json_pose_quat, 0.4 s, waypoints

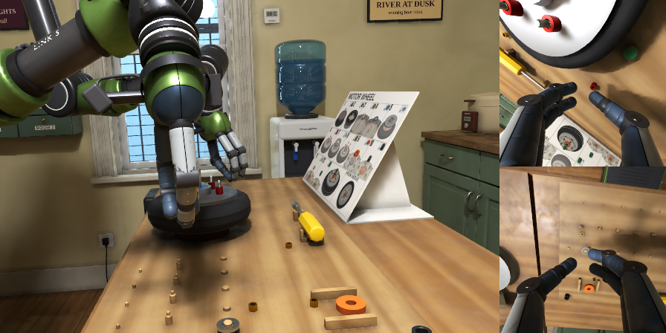R 447 -381 168, 0 0 -100, -20 98 0, 16, tips 0 -17 146, 12 16 147, -12 16 146. L 516 100 104, 33 -16 -93, -49 82 -31, 16, tips 0 17 145, 12 -16 146, -12 -16 146. Base. Camera 486 -800 284, 7 98 -18, 100 -8 -4
{"right": {"position": [0.447, -0.381, 0.168], "rotation": [0.000, -0.101, 0.995, 0.001], "gripper": 0.016, "thumb": [0.000, -0.017, 0.146], "index": [0.012, 0.016, 0.147], "middle": [-0.012, 0.016, 0.146]}, "left": {"position": [0.516, 0.100, 0.104], "rotation": [0.138, -0.276, 0.943, -0.123], "gripper": 0.016, "thumb": [0.000, 0.017, 0.145], "index": [0.012, -0.016, 0.146], "middle": [-0.012, -0.016, 0.146]}, "base": [0.000, 0.000, 0.000]}

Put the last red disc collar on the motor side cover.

{"right": {"thumb": [0.000, -0.017, 0.145], "index": [0.012, 0.017, 0.147]}, "left": {"position": [0.534, 0.114, 0.089], "rotation": [0.009, -0.092, 0.995, -0.028], "thumb": [0.000, 0.017, 0.146], "index": [0.012, -0.017, 0.146]}}
